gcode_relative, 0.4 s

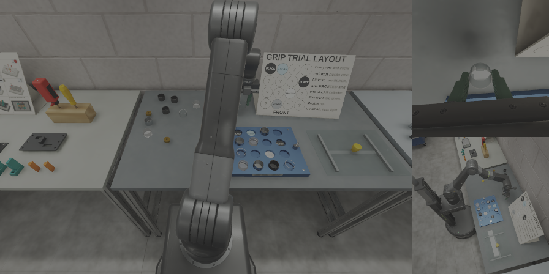R 644 -182 88, 0 0 -100, 0 -100 0, 38. Base. Head 0 49. Camera -89 -1 670, 66 0 -75, 0 -100 0

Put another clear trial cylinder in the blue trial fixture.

G91 G1 X-81.5 Y-37.5 Z-0.4 A0.0 B0.0 C0.0 S34.2
